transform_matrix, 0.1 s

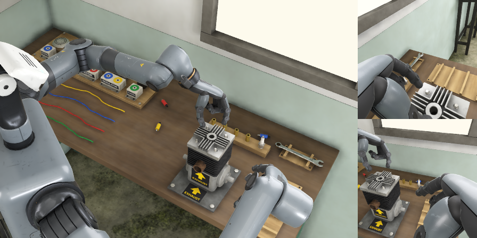R 514 -277 279, -27 49 -83, 88 48 0, 71, tips 16 -13 122, 29 105 124, 6 44 75, -13 40 66. L 576 -11 243, -13 -40 -91, -98 17 6, 29, tips 17 -15 124, 26 -78 125, 6 -44 75, -13 -40 67. Base. Camera 13 -780 1219, 35 60 -72, 87 -48 2
right matrix: -0.395 0.877 -0.272 0.514 0.725 0.480 0.494 -0.277 0.564 -0.002 -0.826 0.279; gripper: 0.071; thumb: 0.016 -0.013 0.122; index: 0.029 0.105 0.124; middle: 0.006 0.044 0.075; ring: -0.013 0.040 0.066
left matrix: -0.132 -0.983 -0.128 0.576 -0.902 0.172 -0.395 -0.011 0.411 0.063 -0.910 0.243; gripper: 0.029; thumb: 0.017 -0.015 0.124; index: 0.026 -0.078 0.125; middle: 0.006 -0.044 0.075; ring: -0.013 -0.040 0.067
base: 0.000 0.000 0.000

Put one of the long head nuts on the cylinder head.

right matrix: -0.395 0.877 -0.272 0.514 0.725 0.480 0.494 -0.276 0.564 -0.002 -0.826 0.280
left matrix: -0.260 -0.957 -0.126 0.602 -0.905 0.288 -0.312 0.022 0.335 0.033 -0.942 0.243; gripper: 0.015; thumb: 0.017 -0.025 0.124; index: 0.025 -0.066 0.125
